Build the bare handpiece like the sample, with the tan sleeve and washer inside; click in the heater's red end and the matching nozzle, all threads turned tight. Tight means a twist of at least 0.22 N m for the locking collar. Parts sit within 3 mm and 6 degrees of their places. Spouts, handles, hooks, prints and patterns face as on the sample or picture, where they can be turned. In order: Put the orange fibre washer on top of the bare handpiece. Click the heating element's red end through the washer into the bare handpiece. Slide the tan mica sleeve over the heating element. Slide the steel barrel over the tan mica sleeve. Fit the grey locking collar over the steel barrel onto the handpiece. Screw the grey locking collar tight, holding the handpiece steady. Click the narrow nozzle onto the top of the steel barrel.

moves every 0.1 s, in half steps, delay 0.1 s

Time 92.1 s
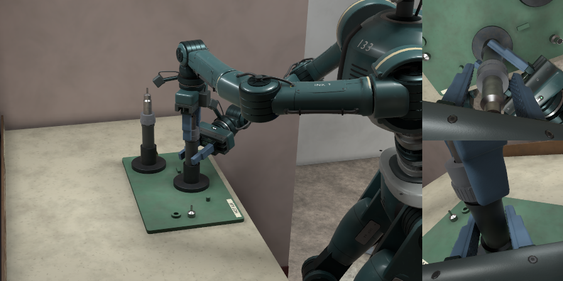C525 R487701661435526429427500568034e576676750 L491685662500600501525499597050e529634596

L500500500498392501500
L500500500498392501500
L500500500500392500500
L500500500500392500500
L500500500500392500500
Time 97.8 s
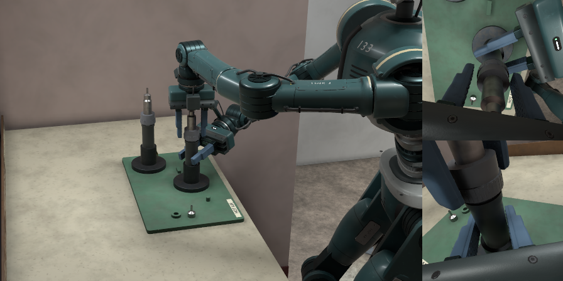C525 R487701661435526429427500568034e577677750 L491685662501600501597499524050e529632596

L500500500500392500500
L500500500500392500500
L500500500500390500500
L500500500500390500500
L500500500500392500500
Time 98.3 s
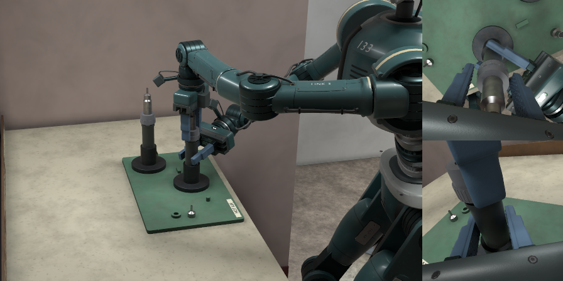C525 R487701661435526429427500568034e577677750 L491685662500600501534499594050e529633597

L500500500500392500500
L500500500498392501500
L500500500498392501500e502512504
L501500502500392500500
L500500500500392500500
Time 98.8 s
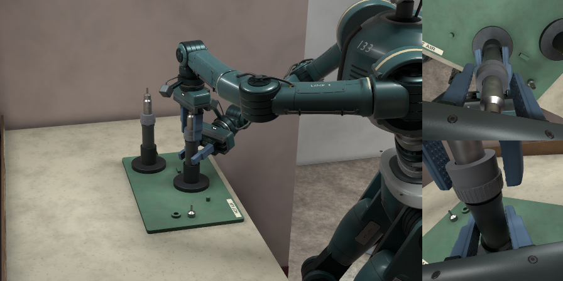C525 R487701661435526429427500568034e577677750 L491685662500600501441500581050e529634597

L500500500500392500500
L500500500500406500486
L500500500500478500500
L500500500500556500500
L500500500500600500500
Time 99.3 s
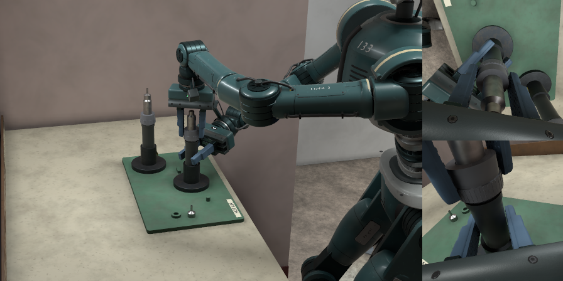C525 R487701661435526429427501568034e576677751 L492686662500600501402500520040e529636597

L500500500500608500500
L500500500500610500494
L500500500500610500500
L500500500500608500500
L500500500500608500500
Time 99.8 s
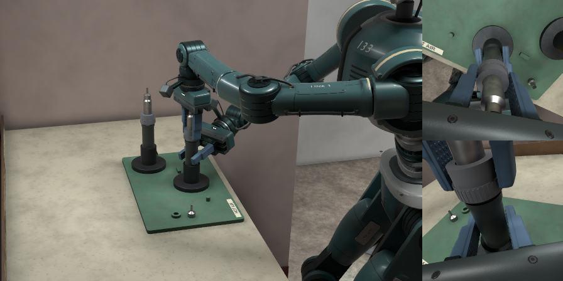C525 R487701661435526429427501568034e577677750 L492686662500600501458499591040e529634597

L500500500500608500500
L500500500500610500500
L500500500500610500500
L500500500500608500500
L500500500500608500500
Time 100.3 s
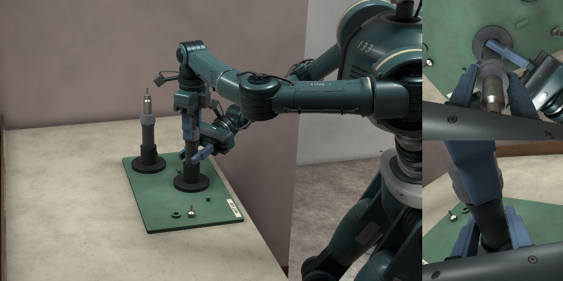C525 R487701661434526429427501568034e577677750 L492686662500600501552499585040e529633596

L500500500500608500500
L500500500500610500500
L500500500500610500500
L500500500500608500500
L500500500500608500500
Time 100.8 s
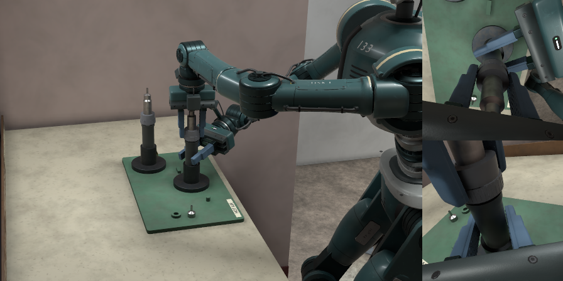C525 R487701661434526429427500568034e577677750 L492686662500600501600500504040e529632596

L500500500500608500500
L500500500500610500500
L500500500500610500500
L500500500500608500500
L500500500500608500500
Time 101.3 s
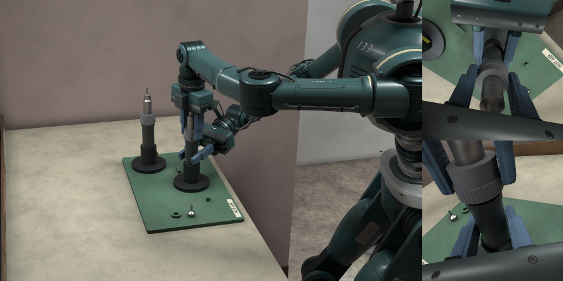C525 R487701661434526429427500568034e577677750 L492686662500600501559501419040e529631596

L500502500500608500500
L500502500500610500500
L500502500500610500500
L500502500500608500500
L500502500500600500510
